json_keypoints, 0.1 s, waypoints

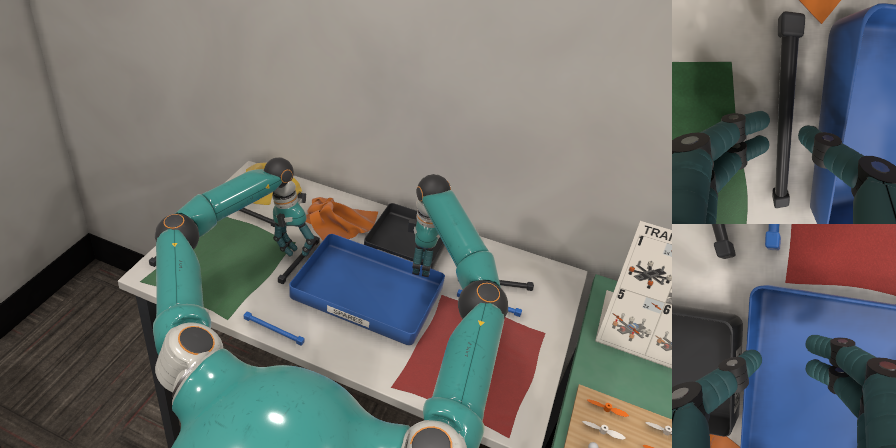R 672 -37 99, 10 -1 -100, -98 -17 -9, 36, tips 0 -27 145, 12 26 146, -12 26 146. L 635 287 35, 0 -23 -97, -5 -97 23, 23, tips 0 21 145, 12 -20 147, -12 -20 147. Base. Camera -487 -280 1163, 71 30 -64, 42 -91 5
{"right": {"points": [660.5, -35.5, 218.0, 699.4, -31.8, 101.1, 644.6, -41.3, 95.9], "thumb": [0.0, -27.2, 145.5], "index": [11.5, 25.7, 146.2], "middle": [-11.5, 25.7, 146.2]}, "left": {"points": [634.3, 315.4, 152.2, 633.6, 266.3, 40.5, 635.9, 308.5, 30.4], "thumb": [0.0, 20.7, 145.3], "index": [11.5, -19.8, 146.6], "middle": [-11.5, -19.8, 146.6]}, "base": [0.0, 0.0, 0.000]}

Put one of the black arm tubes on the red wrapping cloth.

{"right": {"points": [660.4, -35.4, 218.0, 699.1, -31.7, 101.2, 644.7, -41.1, 96.0], "thumb": [0.0, -27.1, 146.2], "index": [11.5, 26.1, 146.3], "middle": [-11.5, 26.1, 146.3]}, "left": {"points": [634.8, 315.6, 148.3, 634.2, 266.4, 36.7, 636.5, 308.9, 26.5], "thumb": [0.0, 21.0, 145.4], "index": [11.5, -19.9, 146.1], "middle": [-11.5, -19.9, 146.1]}}
